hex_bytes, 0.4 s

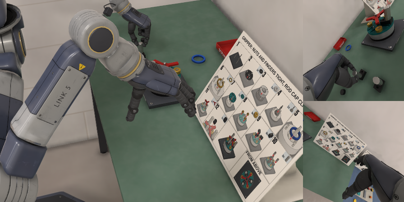R 3 538 620, 0 100 0, 96 0 28, 96, tips 15 -12 123, 21 106 124, 4 106 125, -13 107 122, -28 104 102. L -57 806 1320, 2 100 -1, -98 3 21, 6, tips 15 -31 124, 16 -59 126, 7 -45 63, -10 -43 56, -22 -42 51. Base. Camera 865, -1 64 77, 100 2 0

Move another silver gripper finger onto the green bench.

800800800800800800000800800800800800800800800800800800800800800800800800800800800800DA47FE87980E7F277781080080080E801801815800800800800800800
